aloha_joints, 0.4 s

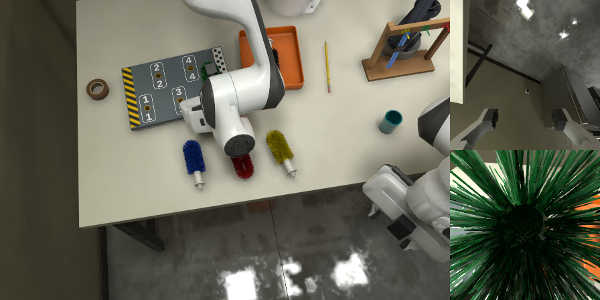R joints -11 44 37 114 -49 94 -3, 479 -284 59, -42 -73 -54, -87 50 0, 17. L joints 50 0 -36 158 6 -3 2, 516 263 170, 40 -9 -91, 10 99 -5, 70. Camera 826 150 1013, -23 -29 -93, -68 73 -6
[0.867, 0.005, -0.635, 2.764, 0.107, -0.051, 0.042, 0.88, -0.199, 0.765, 0.643, 1.993, -0.848, 1.642, -0.055, 0.21]

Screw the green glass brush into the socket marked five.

[0.867, 0.005, -0.635, 2.764, 0.106, -0.051, 0.043, 0.88, -0.234, 0.816, 0.604, 1.868, -0.633, 1.685, 0.059, 0.13]
